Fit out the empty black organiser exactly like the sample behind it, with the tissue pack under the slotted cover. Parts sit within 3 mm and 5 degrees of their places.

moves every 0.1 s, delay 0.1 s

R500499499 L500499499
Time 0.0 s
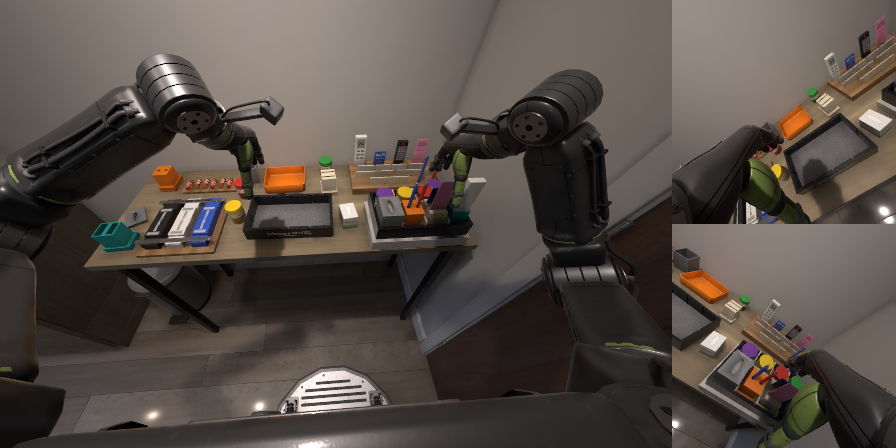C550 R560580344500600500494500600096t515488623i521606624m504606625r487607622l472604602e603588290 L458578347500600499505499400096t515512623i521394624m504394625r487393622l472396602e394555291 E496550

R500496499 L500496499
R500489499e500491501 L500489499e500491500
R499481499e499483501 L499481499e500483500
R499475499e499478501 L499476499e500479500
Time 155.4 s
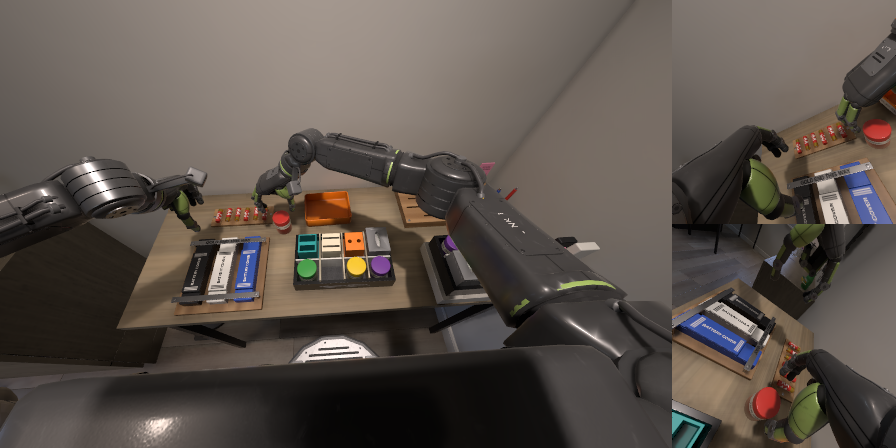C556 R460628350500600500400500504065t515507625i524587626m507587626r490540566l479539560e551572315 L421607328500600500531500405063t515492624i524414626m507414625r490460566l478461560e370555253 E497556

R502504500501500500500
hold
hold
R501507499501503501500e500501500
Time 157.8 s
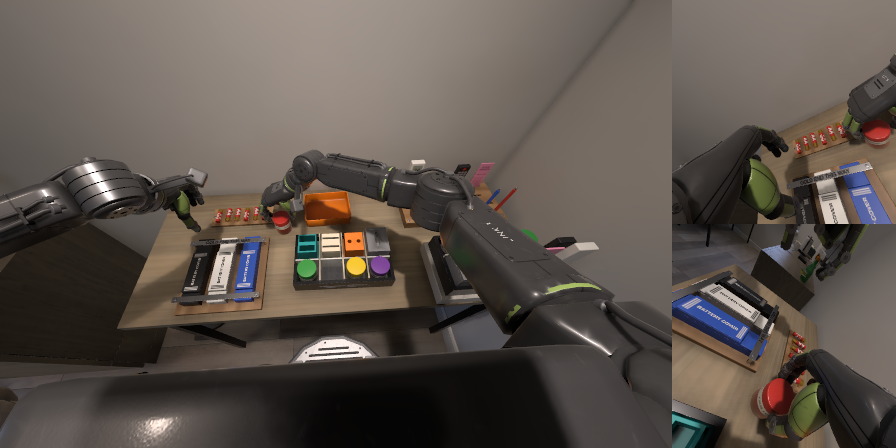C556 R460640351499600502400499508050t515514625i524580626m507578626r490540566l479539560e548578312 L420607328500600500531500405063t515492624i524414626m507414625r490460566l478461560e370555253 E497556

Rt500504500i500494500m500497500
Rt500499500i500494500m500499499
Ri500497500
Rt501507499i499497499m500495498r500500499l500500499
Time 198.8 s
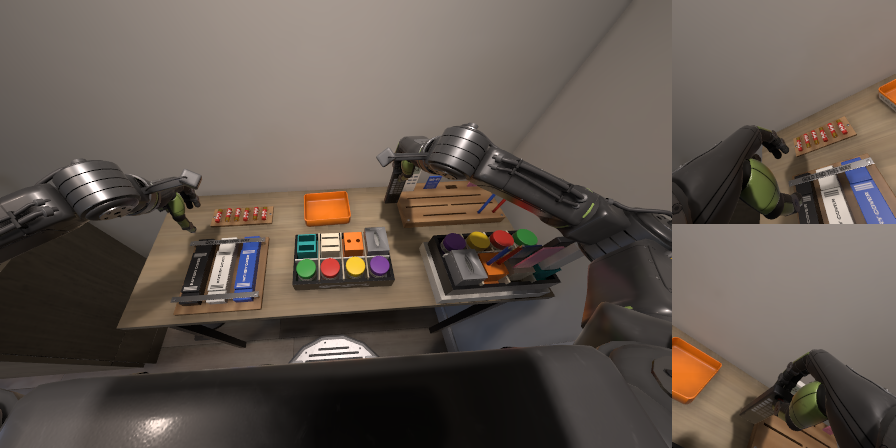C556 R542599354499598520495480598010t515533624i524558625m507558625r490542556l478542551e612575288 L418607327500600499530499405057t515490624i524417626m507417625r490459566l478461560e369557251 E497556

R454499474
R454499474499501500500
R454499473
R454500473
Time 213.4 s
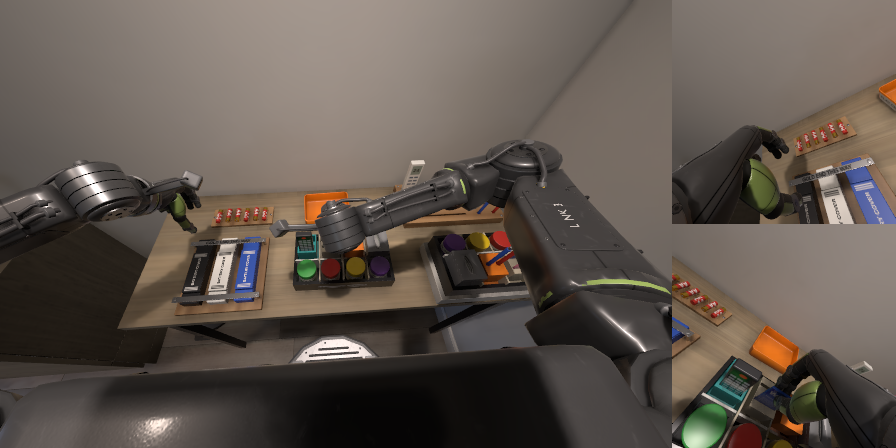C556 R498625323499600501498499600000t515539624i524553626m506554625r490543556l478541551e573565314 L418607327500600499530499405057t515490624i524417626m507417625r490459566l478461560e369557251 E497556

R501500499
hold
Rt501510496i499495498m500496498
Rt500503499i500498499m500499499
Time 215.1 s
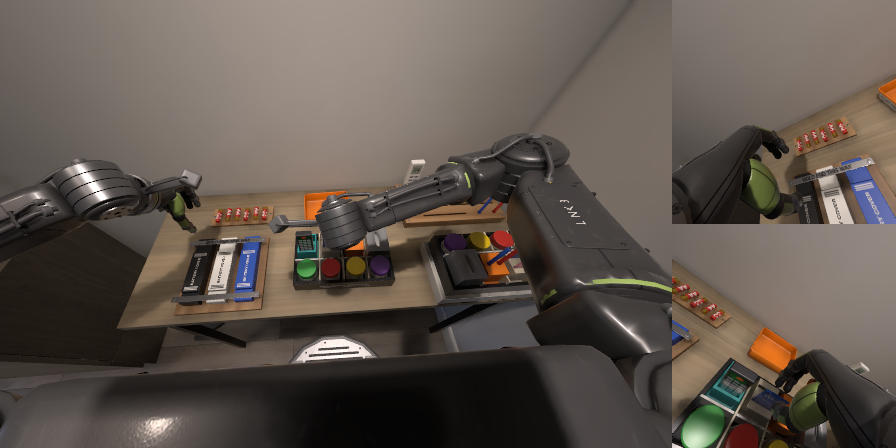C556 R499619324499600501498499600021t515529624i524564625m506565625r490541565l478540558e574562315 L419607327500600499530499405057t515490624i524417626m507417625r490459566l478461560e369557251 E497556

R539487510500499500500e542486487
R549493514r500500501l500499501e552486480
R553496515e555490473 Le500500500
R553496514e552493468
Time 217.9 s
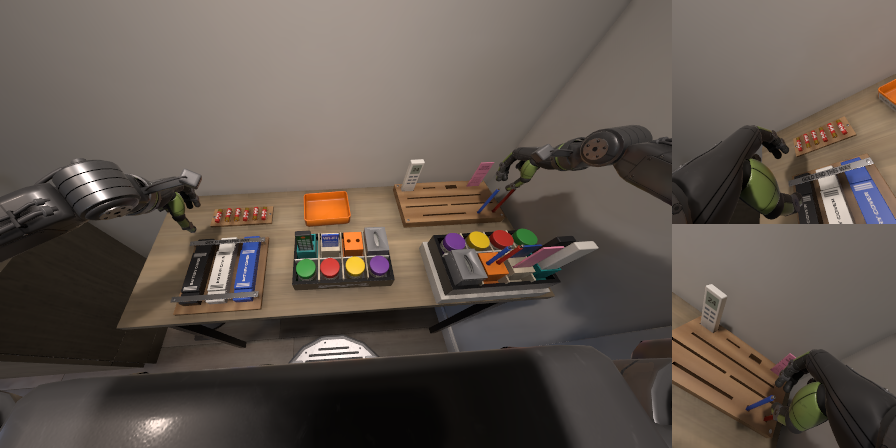C556 R621614361499600502494498600021t515529624i524564625m506565625r490540566l479539560e631552261 L418607327499600499530499405057t515490624i524417626m507417625r490459566l478461560e368557251 E497556

R501512503497500501500
R500516502498500501500
R500517500
R499515499
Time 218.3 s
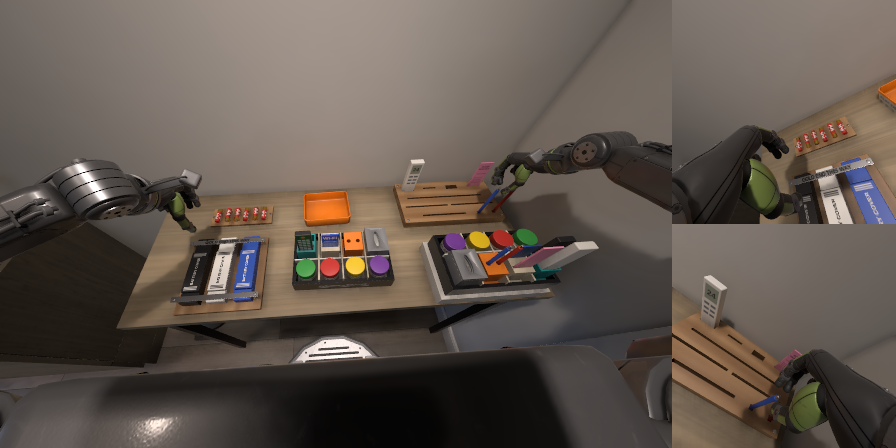C556 R621620362498600499494501600021t515529624i524564625m506565625r490540566l479539560e630553264 L418607327499600499530499405057t515490624i524417626m507417625r490459566l478461560e368557251 E497556

R499511498
R500505498
R500501499
hold
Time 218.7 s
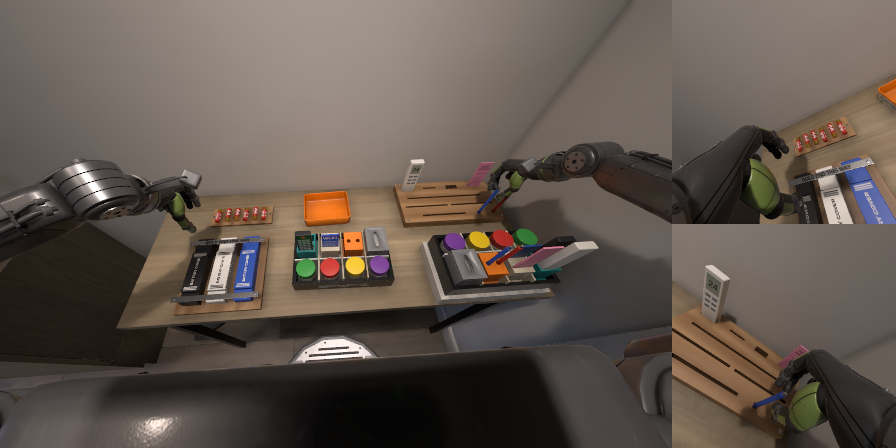C556 R621624362498600499494501600021t515529624i524564625m506565625r490540566l479539560e630554265 L418607327499600499530499405057t515490624i524417626m507417625r490459566l478461560e368557251 E497556

hold
hold
hold
R499498499
R498498499
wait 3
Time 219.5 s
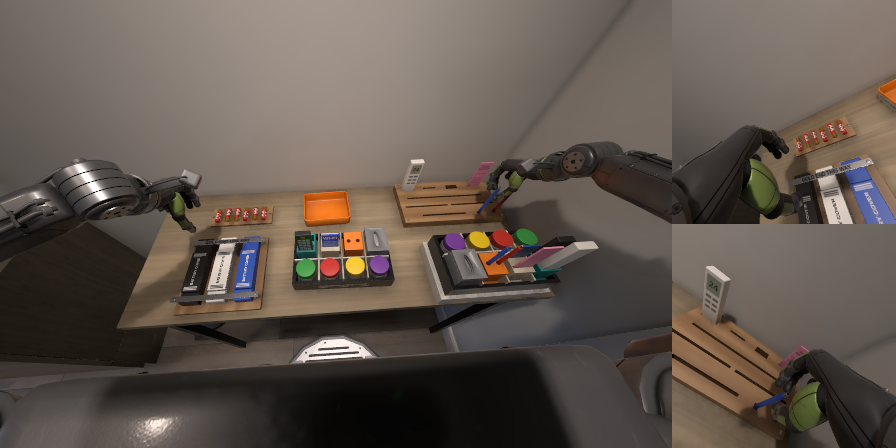C556 R620624362498600499494501600021t515529624i524564625m506565625r490540566l479539560e630554265 L418607327499600499530499405057t515490624i524417626m507417625r490459566l478461560e368557251 E497556

Rt500504500i500495500m500496500
hold
Rt500504500i500494500m500496500
Rt500504500i500494500m500495500
Ri500494500
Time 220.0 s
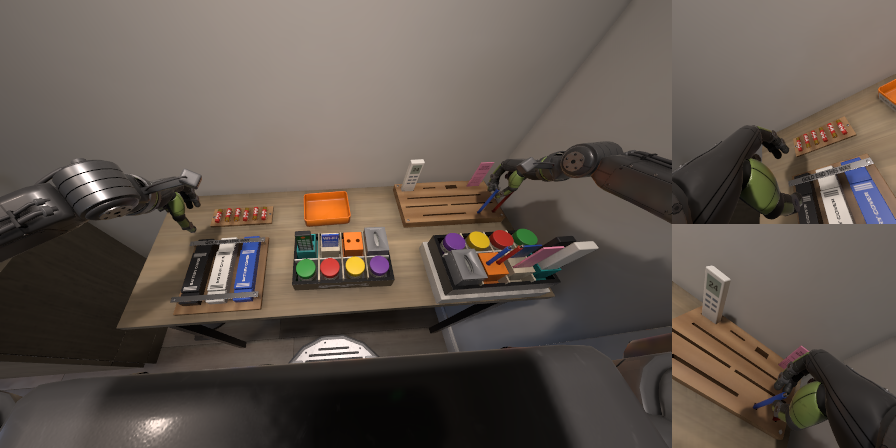C556 R620624362498600499494501600012t515533624i524559626m506561625r490540566l479539560e630554265 L418607327499600499530499405057t515490624i524417626m507417625r490459566l478461560e368557251 E497556

Rt500504500i500494499m500495500
Rt500504500i500495499m500495500
Rt500504500m500495500
Rt500501500i499500500m500499500
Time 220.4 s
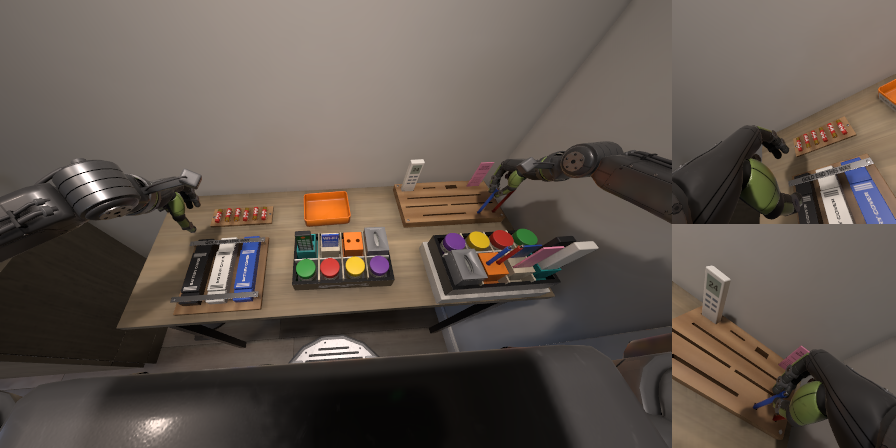C556 R620624362498600499494501600002t515536624i524552625m506555626r490540566l479539560e630554265 L418607327499600499530499405057t515490624i524417626m507417625r490459566l478461560e368557251 E497556

Rt501505498i499499499m500499498r500500499l500501499
Rt501507497i499498499m500498498r500500497l501500497
Rt501508498i499497499m499496498
Rt500504499i500498500m499497499r500500497l501500497
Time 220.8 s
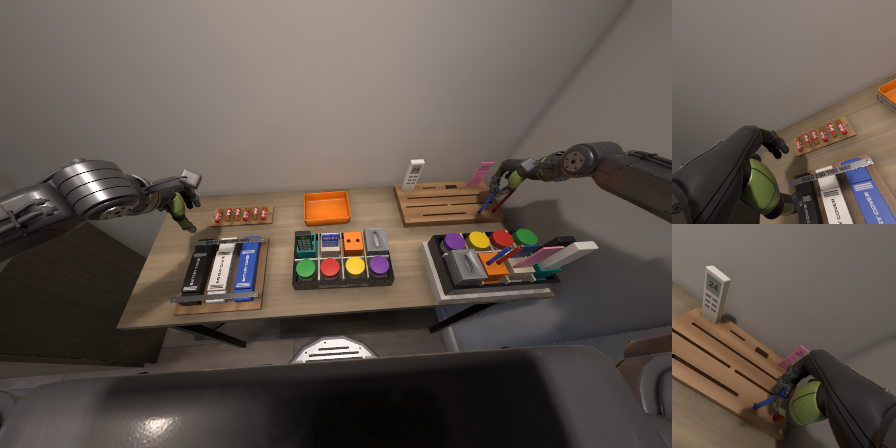C556 R620624362498600499494501600001t515538624i523552625m507556625r490540564l479539558e630554265 L418607327499600499530499405057t515490624i524417626m507417625r490459566l478461560e368557251 E497556

Rm500496499r500500497l500500497
Rl500501498
Rr500501498
hold
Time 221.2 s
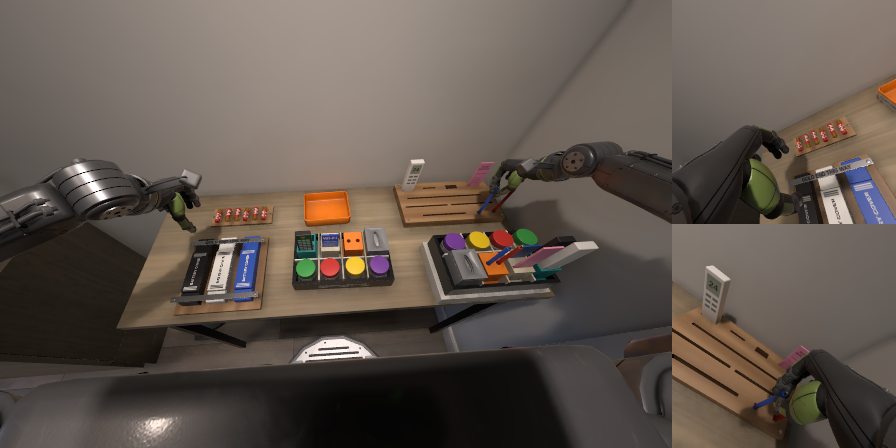C556 R620624362498600499494501600000t515538624i524551625m507555625r490540561l479539555e630554265 L418607327499600499530499405057t515490624i524417626m507417625r490459566l478461560e368557251 E497556

Rl501499500
hold
hold
Rl501499500
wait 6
R500489499
R500480499
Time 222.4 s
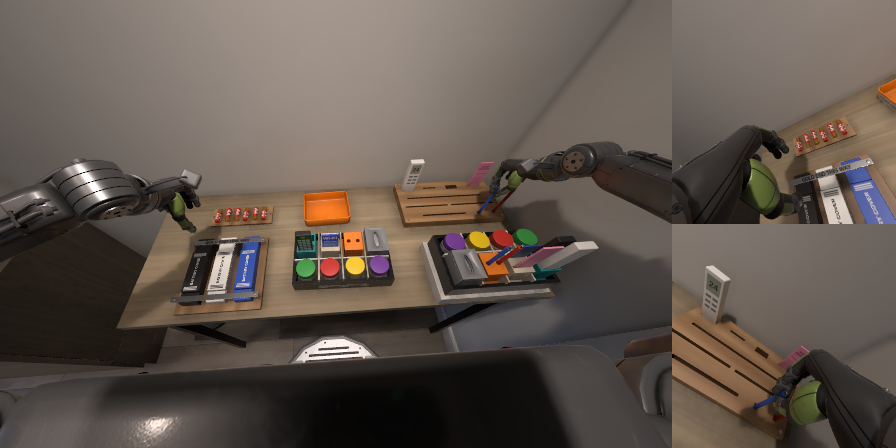C556 R620624362498600499494501600000t515538624i524551625m507555625r490541560l480538555e630554265 L418607327499600499530499405057t515490624i524417626m507417625r490459566l478461560e368557251 E497556

R499475499
R497473498
R491468496500498500500
R482465493500495500500
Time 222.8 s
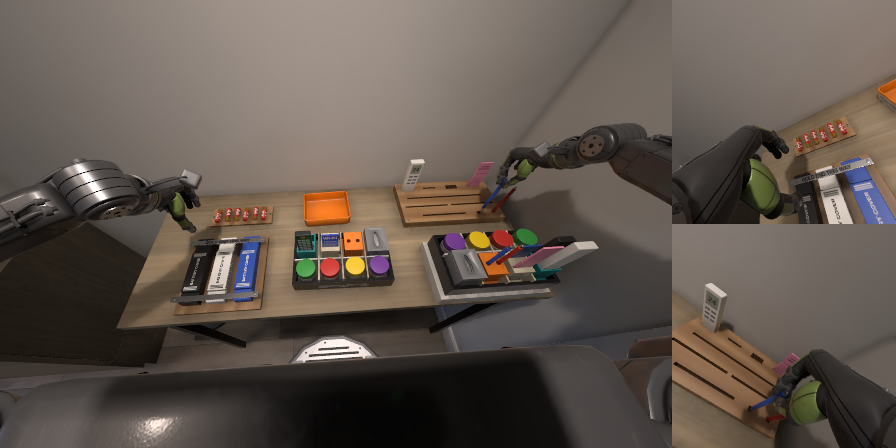C556 R620613361498600499494501600000t515538624i524551625m507555626r490541560l480538555e630552263 L418607327499600499530499405057t515490624i524417626m507417625r490459566l478461560e368557251 E497556

R468472488500491500500
R456482484501487500500
R451490482501486500500
R449495482500486500500e500497499
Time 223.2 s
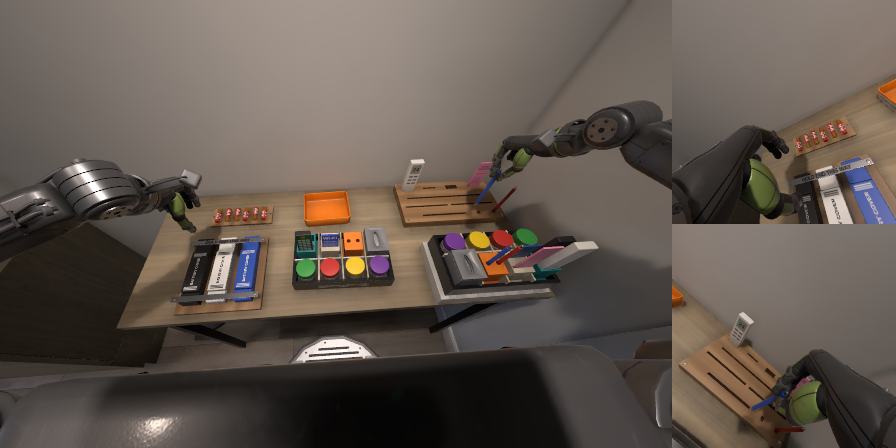C556 R604603356498600500478500598000t515538624i524551625m507555626r490541560l480538555e631551260 L418607327499600499530499405057t515490624i524417626m507417625r490459566l478461560e368557251 E497556

R448497482500485501500e499496503
R449497482501485501500e498497505 Le499498500
R449497481501485501500
R449496481501485501500
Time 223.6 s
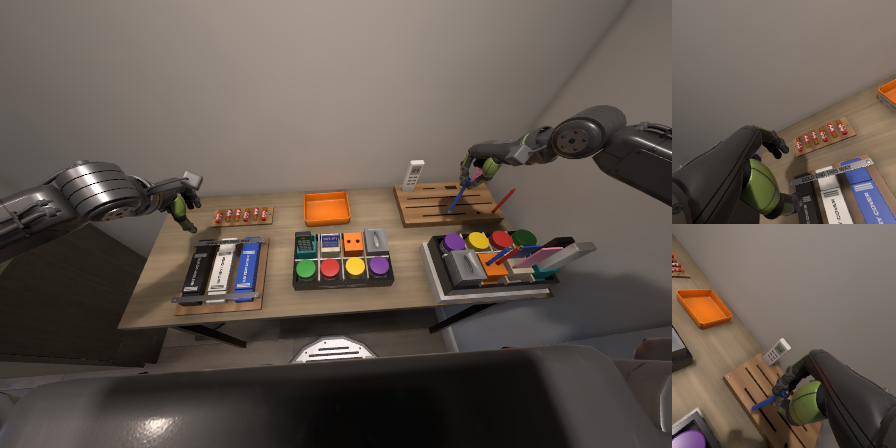C556 R582602349498600500457499590000t515538624i524551625m507555626r490541560l480538555e631550261 L418607327499600499530499405057t515490624i524417626m507417625r490459566l478461560e368556251 E497556

R450496481501486500500
R450497482500486500500
R449497482500485501500e491495521
R450496482501485501500
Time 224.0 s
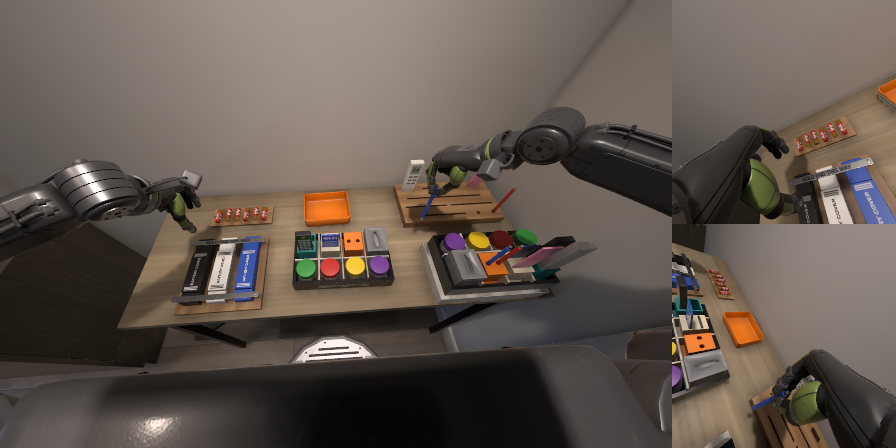C556 R559601341498600500438498578000t515538624i524551625m507555626r490541560l480538555e629550267 L418607327499600499530499405057t515490624i524417626m507417625r490459566l478461560e368556251 E497556

R450496481501486501500
R450497481501486501500
R450497481501485501500
R450496482501485501500e478494532
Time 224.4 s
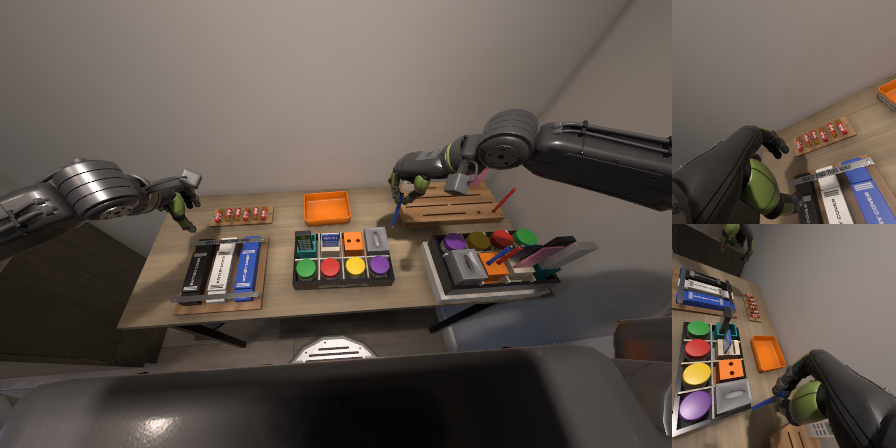C556 R537599334497600501422497563000t515538624i524551625m507555626r490541560l480538555e624548278 L418607327499600499530499405057t515490624i524417626m507417625r490459566l478461560e368556251 E497556

R454497483501487500500
R460500485501489500500
R475508490500492501500
R490514495
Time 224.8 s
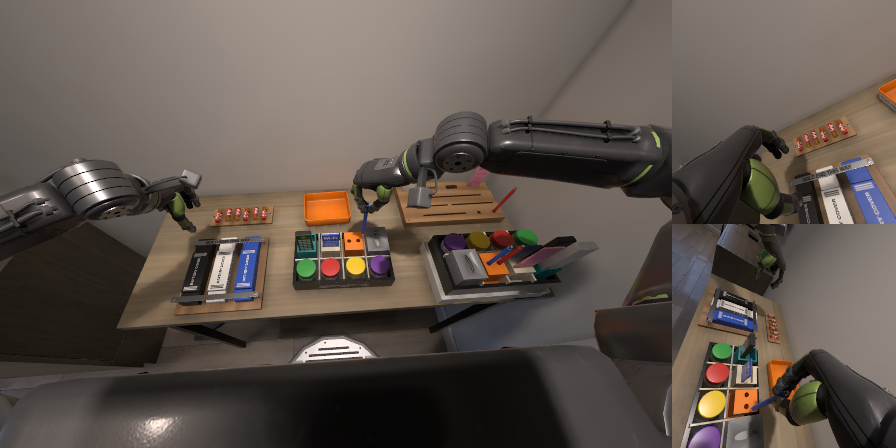C556 R517599327497600502412496546000t515538624i524551625m507555626r490541560l480538555e614546291 L418607327500600499530499405057t515490624i524417626m507417625r490459566l478461560e369556251 E497556

R499510498
R501503499
hold
hold
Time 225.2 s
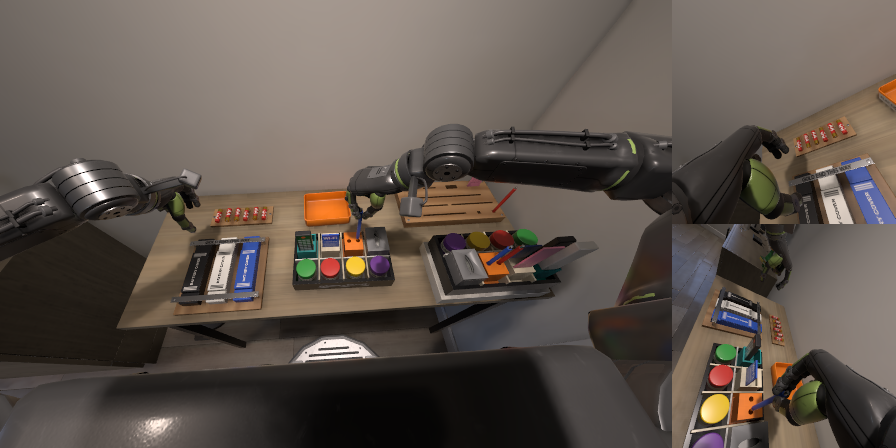C556 R516603327496600501411496545000t515538624i524551625m507555626r490541560l480538555e612548294 L418607327500600499530499405057t515490624i524417626m507417625r490459566l478461560e369556251 E497556

hold
R501499499
R502499499
R502500499
R502500499
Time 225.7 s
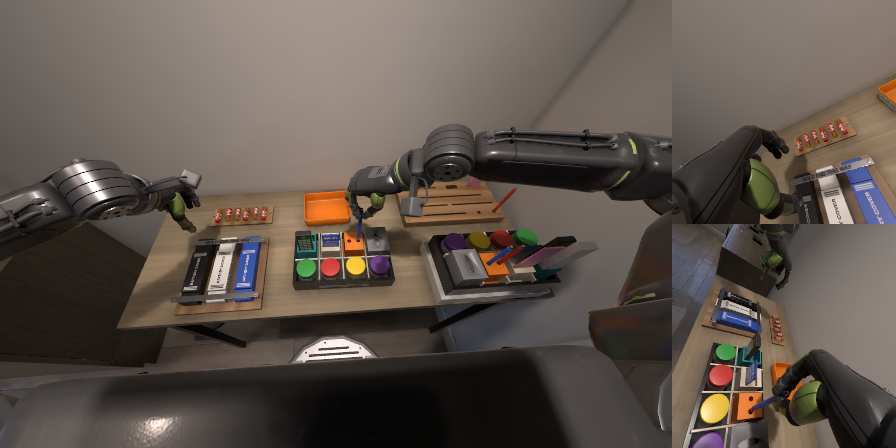C556 R516603327496600502411496545000t515538624i524551625m507555626r490541560l480538555e613548293 L418607327500600499530499405057t515490624i524417626m507417625r490459566l478461560e369556251 E497556

hold
hold
hold
R502500499501500500500
R502501499502500501500
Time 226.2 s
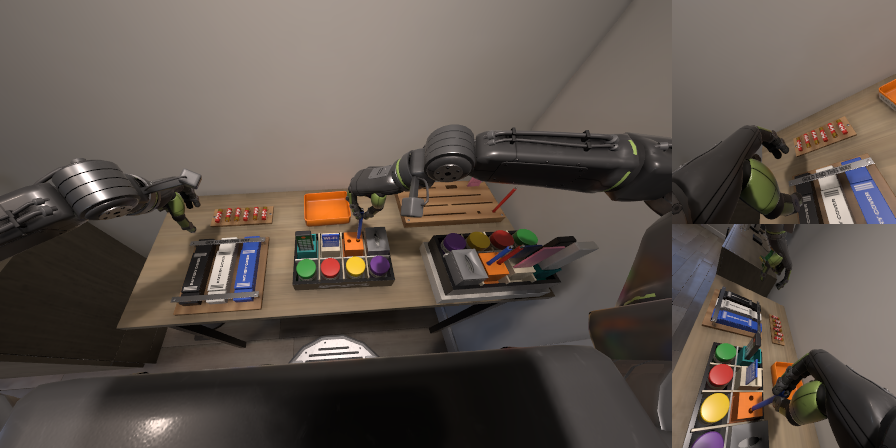C556 R516604327496600502411496545000t515538624i524551625m507555626r490541560l480538555e613548293 L418607327500600499530499405057t515490624i524417626m507417625r490459566l478461560e369556251 E497556

R502502499
R501503499
R501504499
R500505499
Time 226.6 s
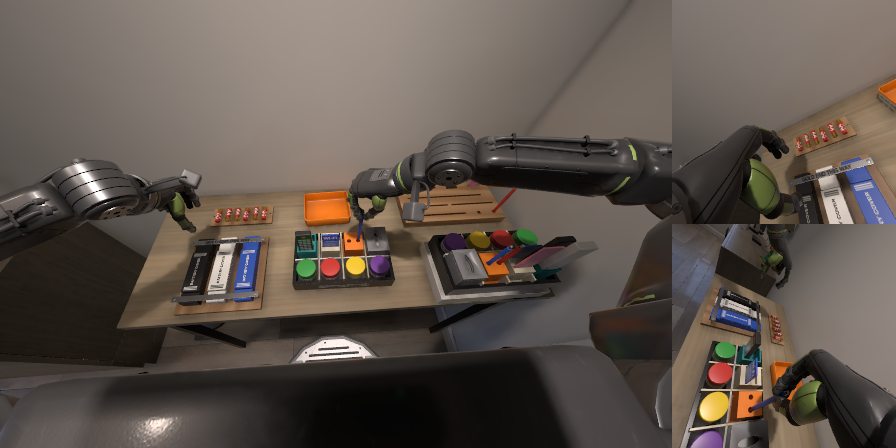C556 R517605327495600503411494545000t515538624i524551625m507555626r490541560l480538555e613549293 L418607327500600499530499405057t515490624i524417626m507417625r490459566l478461560e369556251 E497556

R500509499
R500513498501500500500
R500517498
R499519498501500499500
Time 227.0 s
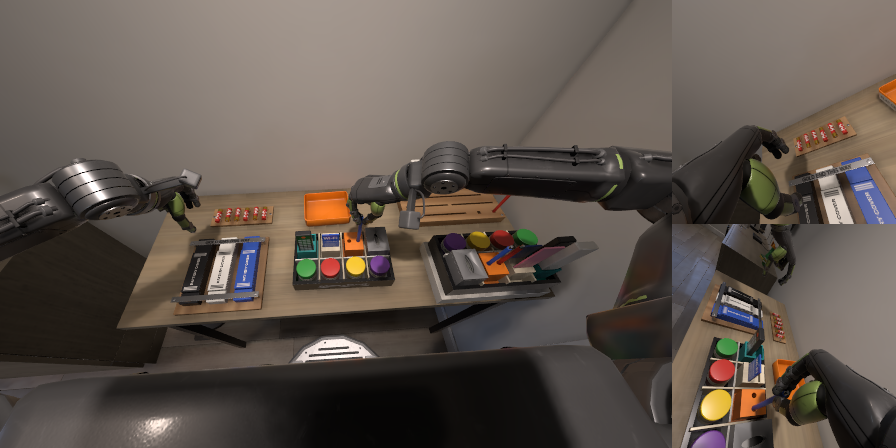C556 R517610327495600504411494545000t515538624i524551625m507555626r490541560l480538555e613551293 L418607327500600499530499405057t515490624i524417626m507417625r490459566l478461560e369556251 E497556

R500518499
R500514499e498505502
R500507498e499502501
R500501499501500500500e499500501
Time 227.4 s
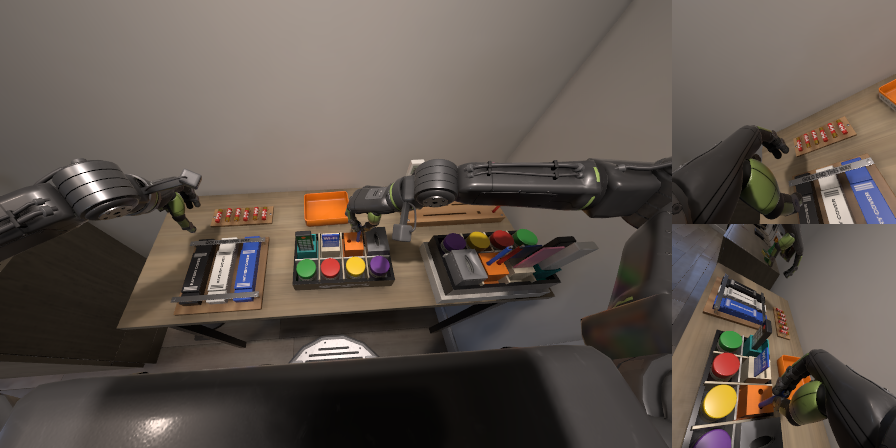C556 R516618326497600504411495545000t515538624i524551625m507555626r490541560l480538555e612555294 L418607327500600499530499405057t515490624i524417626m507417625r490459566l478461560e369556251 E497556

hold
hold
Rt500498500i500502500m500502500
Rt500499499m501502500
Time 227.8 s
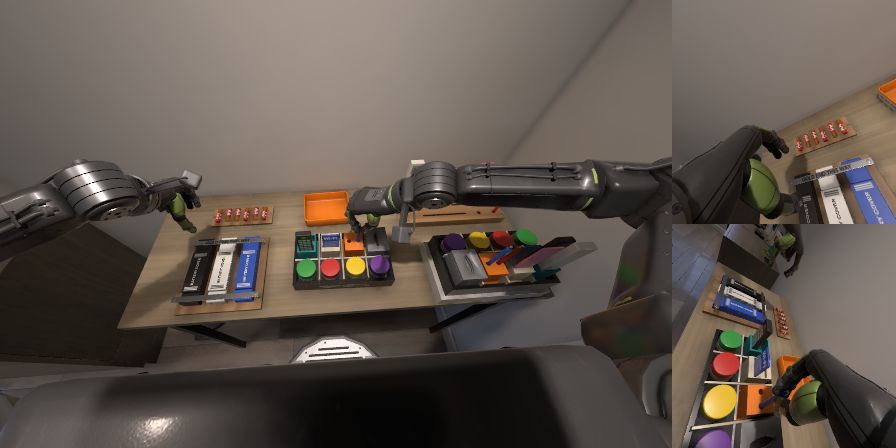C556 R516618327497600505411495545000t515538624i524551625m507555626r490541560l480538555e612555294 L418607327500600499530499405057t515490624i524417626m507417625r490459566l478461560e369556251 E497556

Rt501499499
Rt500498500i500502500m501502500l500500499
Rt499495501
Ri500502500m500502500
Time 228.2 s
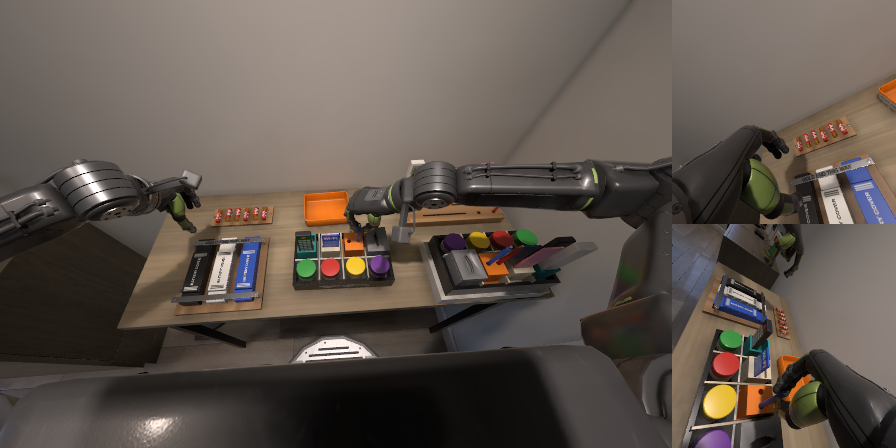C556 R516618327497600505411495545005t516535624i524554625m508558626r490541560l480538554e612555294 L418607327500600499530499405057t515490624i524417626m507417625r490459566l478461560e369556251 E497556

Rt499496500
Ri500502500m499502500
hold
Ri500502500m499502500
Ri500502500m499502500
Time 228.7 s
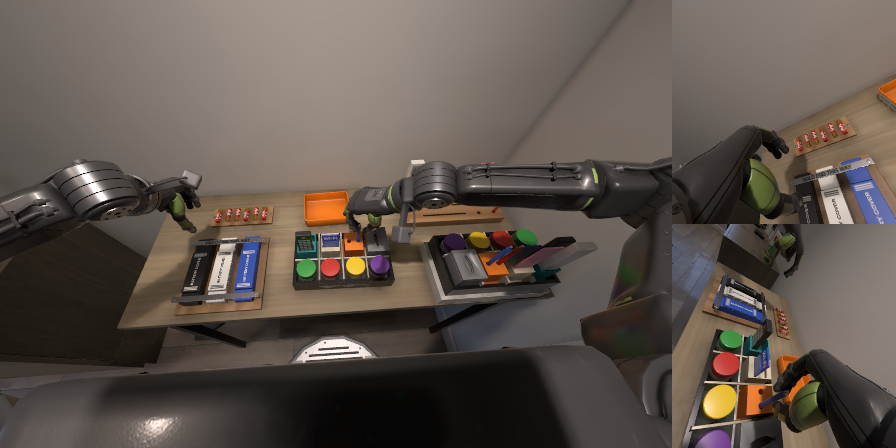C556 R516618327497600505411495545012t515531624i524556625m507560626r490541560l479538554e612555294 L418607327500600499530499405057t515490624i524417626m507417625r490459566l478461560e369556251 E497556

hold
R501498499t500498501i500507501m500503500r500500502l499501505
R501489498
R502479499l500501504
R506475501500501500500i500502500r500500502
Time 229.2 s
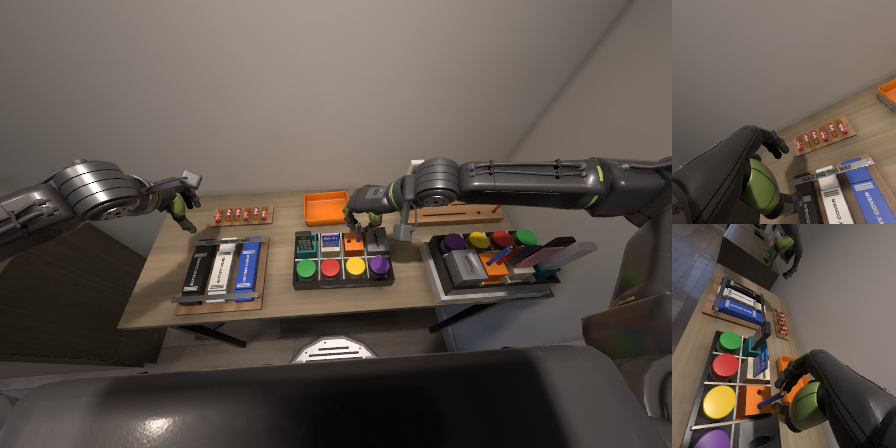C556 R516615326497600505411495545019t514529625i524563626m506564626r490541562l478539558e612555294 L418607327500600499530499405057t515490624i524417626m507417625r490459566l478461560e369556251 E497556

R513476503499503500500l501500501
R529485508499507500500r499500502
R544495512500511500500r499500502
R551500514500513500500
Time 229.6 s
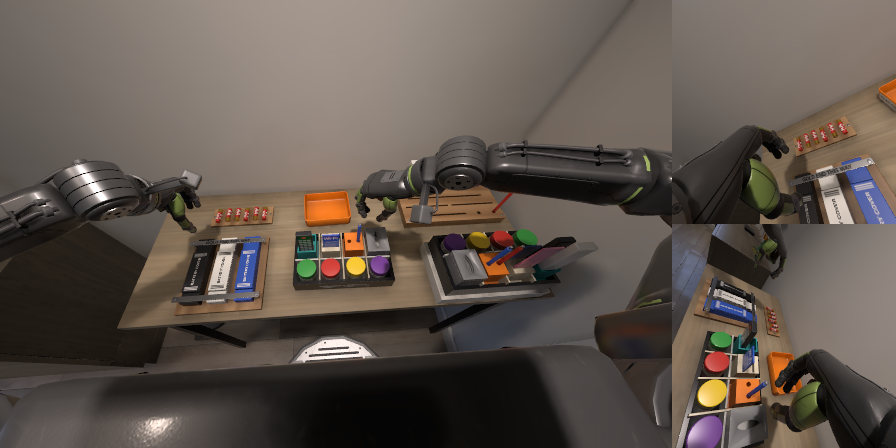C556 R526607329497600505415495552020t514529625i524564626m507564626r490541564l479539559e617550289 L418607327500600499530499405057t515490624i524417626m507417625r490459566l478461560e369556251 E497556

R552500515499513500500
R550500515499513500500r500499501
R550500515499513499500e514498472 Le500500501
R550500515499513499500e511497474
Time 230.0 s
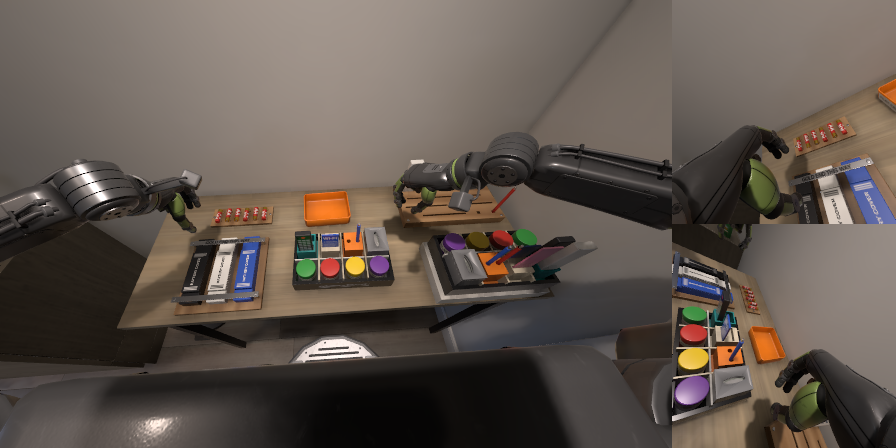C556 R548607336497600504427495568020t514529625i524564626m507564626r490541565l479539560e626551274 L418607327499600499530499405057t515490624i524417626m507417625r490459566l478461560e368556251 E497556

R550499515499513500500
R550499515500513500500
R551500515500514499500
R550500515499513499500
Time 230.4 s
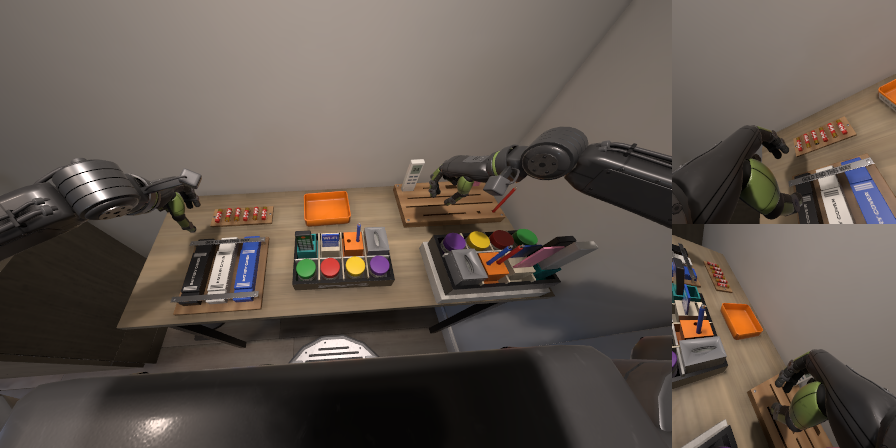C556 R568607342498600503440496580020t514529625i524564626m507564626r490540566l479539560e631551262 L418607327500600499530499405057t515490624i524417626m507417625r490459566l478461560e368556251 E497556

R550500515499513500500
R549499516500513499500
R550499516500513499500
R550500515499513500500
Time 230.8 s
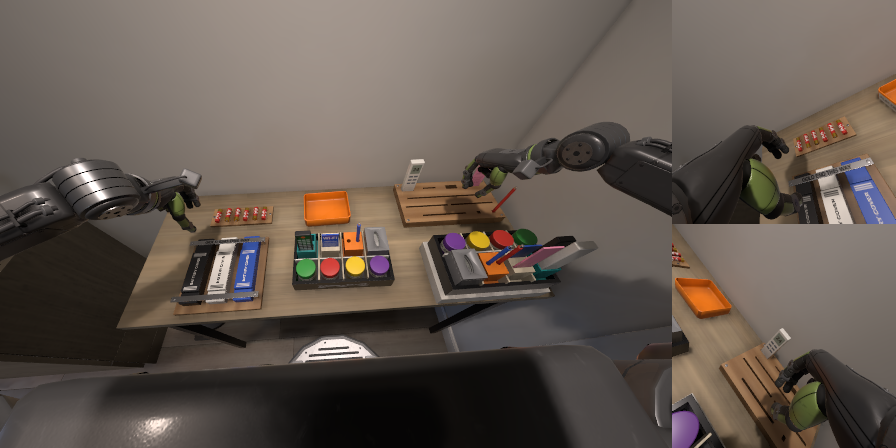C556 R594608350499600503460497592020t514529625i524564626m507564626r490540566l479539560e632551257 L418607327499600499530499405057t515490624i524417626m507417625r490459566l478461560e368556251 E497556

R550500515499513500500
R549499515500513499500
R550499515500513499500
R548500515500513499500e497497511
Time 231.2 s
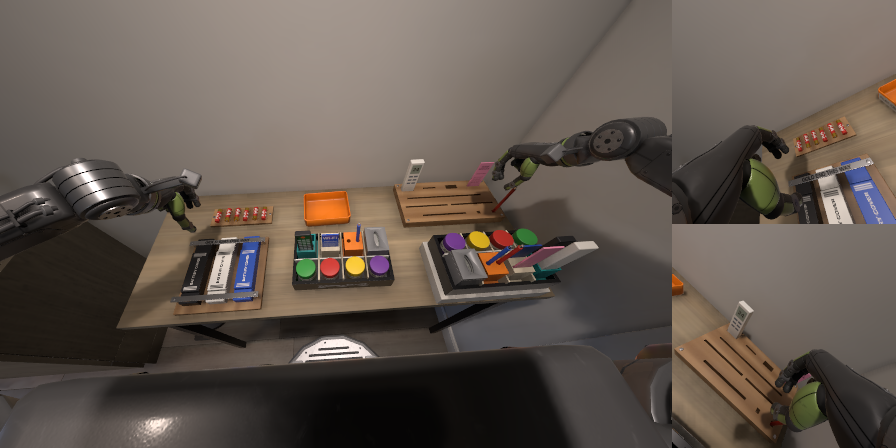C556 R616608357499600501480499598020t514529625i524564626m507564626r490540566l479539560e632552258 L418607327499600499530499405057t515490624i524417626m507417625r490459566l478461560e368556251 E497556

R544502513499512499500e496496513 Le500501501
R528510508500508499500
R512516503
R503511500
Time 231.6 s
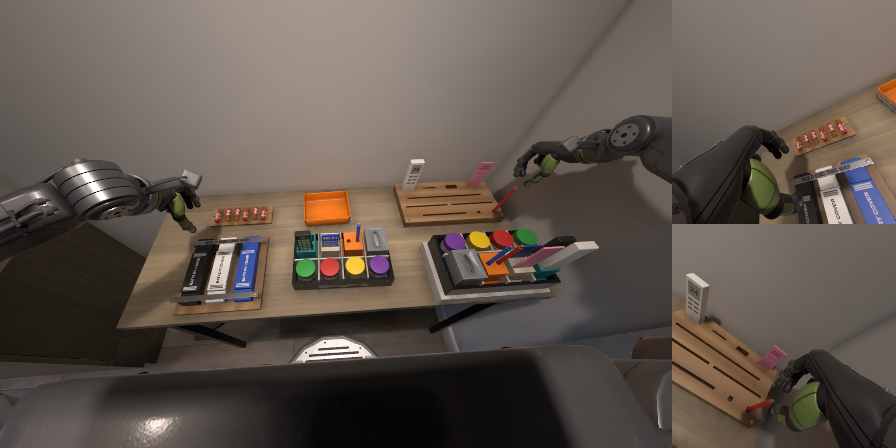C556 R632611362500600501494499600020t514529625i524564626m507564626r490540566l479539560e631551262 L418607327499600499530499405057t515490624i524417626m507417625r490459566l478461560e368556251 E497556

R500503499500500500500
hold
hold
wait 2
R498498499
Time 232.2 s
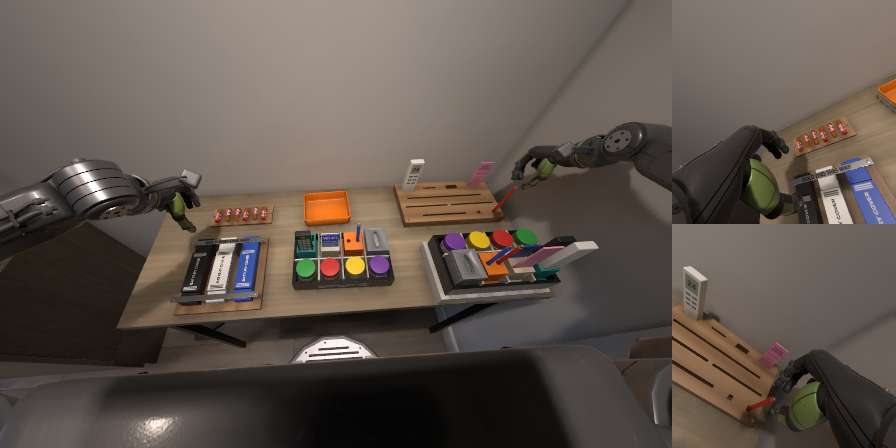C556 R632614362500600500494500600020t514529625i524564626m507564626r490540566l479539560e630552263 L418607327499600499530499405057t515490624i524417626m507417625r490459566l478461560e368556251 E497556

hold
R498498499
hold
hold
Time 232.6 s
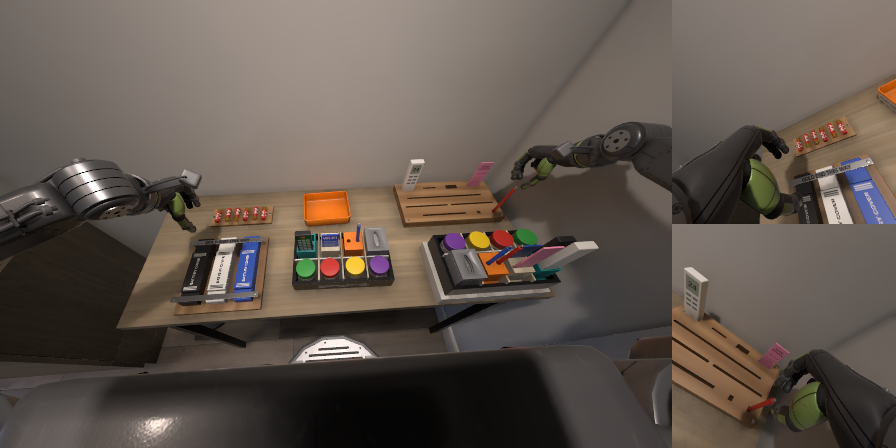C556 R632613362500600500494500600020t514529625i524564626m507564626r490540566l479539560e630552263 L418607327499600499530499405057t515490624i524417626m507417625r490459566l478461560e368556251 E497556

hold
R502506500499500501500
R505513501498500502500
R503516501
R500516500
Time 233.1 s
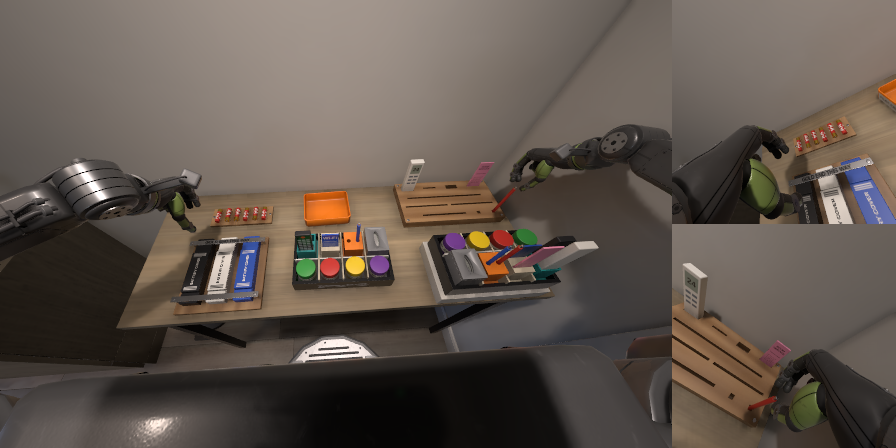C556 R633617362499600499494501600020t514529625i524564626m507564626r490540566l479539560e630553265 L418607327499600499530499405057t515490624i524417626m507417625r490459566l478461560e368556251 E497556

R499515498
R500512498
R500506499
hold
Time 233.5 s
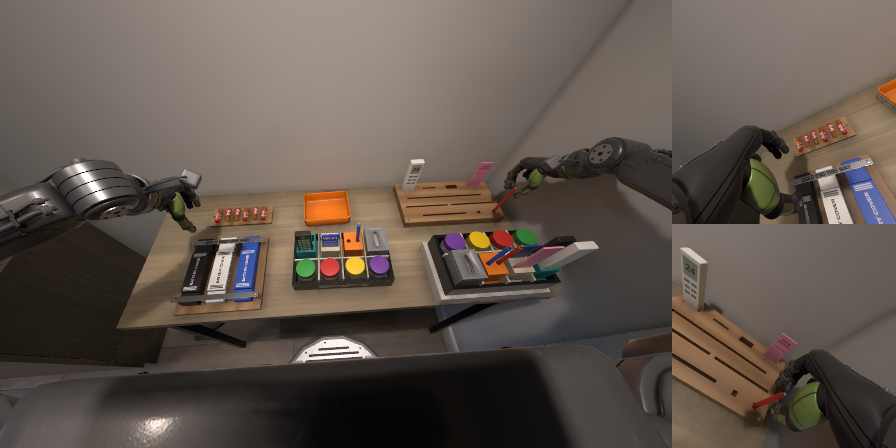C556 R633624362498600499494501600020t514529625i524564626m507564626r490540566l479539560e629554266 L418607327499600499530499405057t515490624i524417626m507417625r490459566l478461560e368556251 E497556

hold
hold
Rt501507500i500494500m500494500
hold
Rt500507500i500493500m500494500
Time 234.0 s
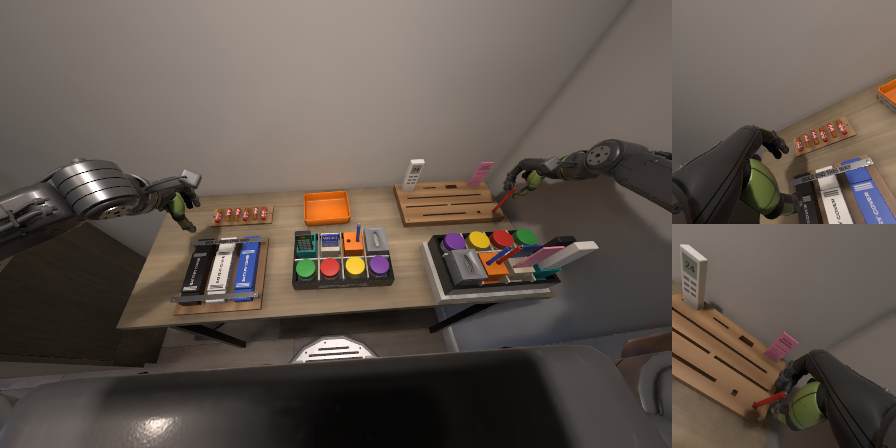C556 R633624362498600499494501600015t515532625i524561626m507561626r490540566l479539560e629555267 L418607327499600499530499405057t515490624i524417626m507417625r490459566l478461560e368556251 E497556

Rt500506499i500493499m500494499
Rt500506500i500493500m500494500
Rt500505500i500494500m500494500
Rt500502499i499499499m500499499
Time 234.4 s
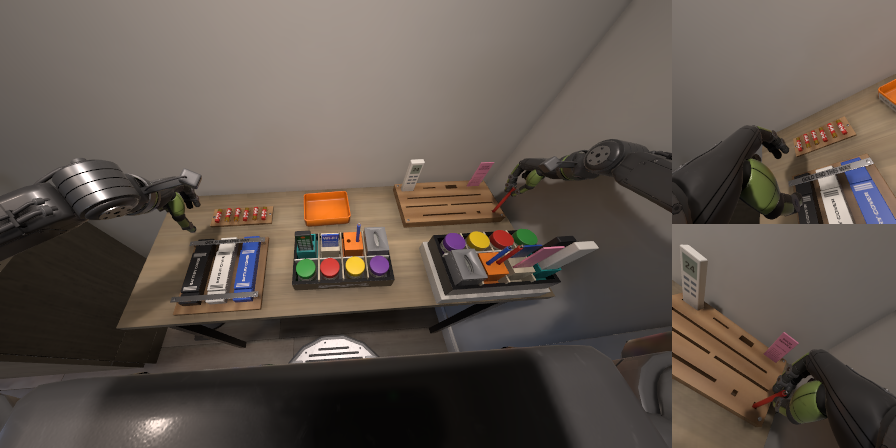C556 R633624362498600499494501600002t515538625i524554626m507555626r490540566l479539560e629555267 L418607327499600499530499405057t515490624i524417626m507417625r490459566l478461560e368556251 E497556

Rt501507497i499498498m499498498r500500498l500500498
Rt501506497i499500498r500500497l500500497
Rt500507498i499497499m500496499
Ri499495499r500500497l501500497
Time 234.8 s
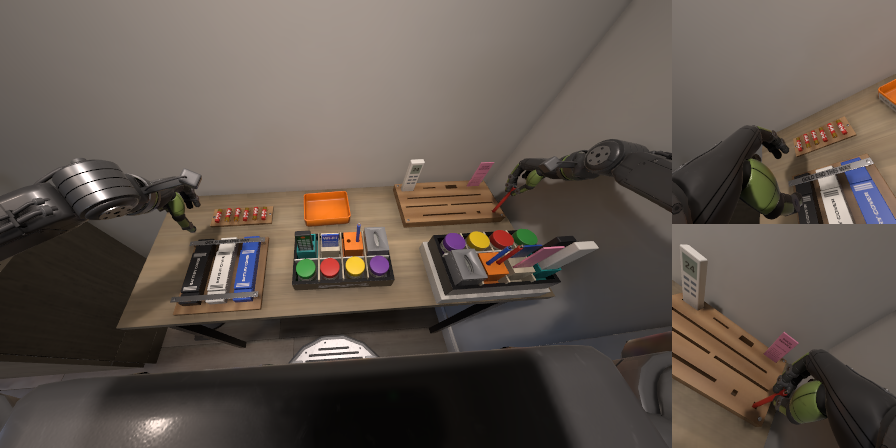C556 R633624362498600499494501600000t516539624i524554625m506555625r490540564l479539558e629555267 L418607327499600499530499405057t515490624i524417626m507417625r490459566l478461560e368556251 E497556

Rl501499500
Rm500497499l501499500
Ri499497499l501499500
hold
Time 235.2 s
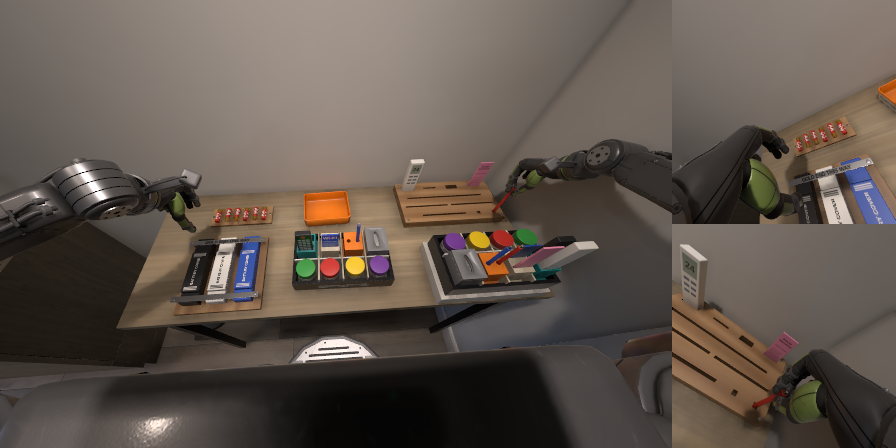C556 R633624362498600499494501600000t515539625i524553626m507554626r490540562l479538556e629555267 L418607327499600499530499405057t515490624i524417626m507417625r490459566l478461560e368556251 E497556

hold
hold
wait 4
R499490499
R499480499
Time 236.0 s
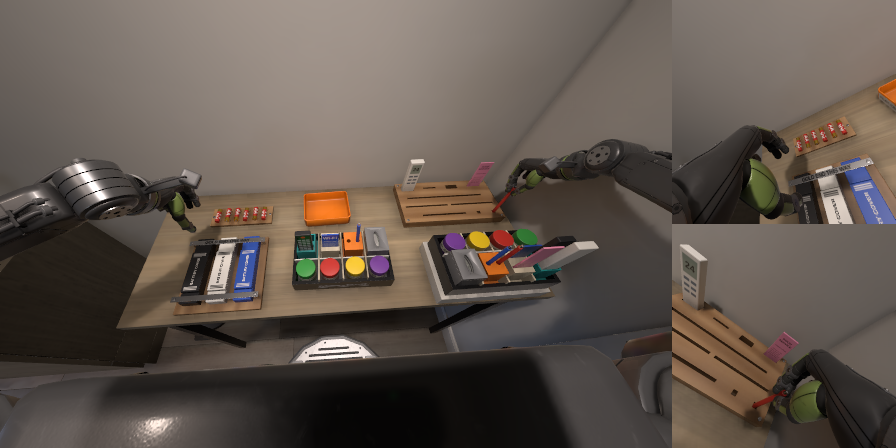C556 R633624362498600499494501600000t515539625i524553626m507554626r490540561l479538556e629555267 L418607327499600499530499405057t515490624i524417626m507417625r490459566l478461560e368556251 E497556

R499474499
R498472498
R493466499
R484461499500498500500
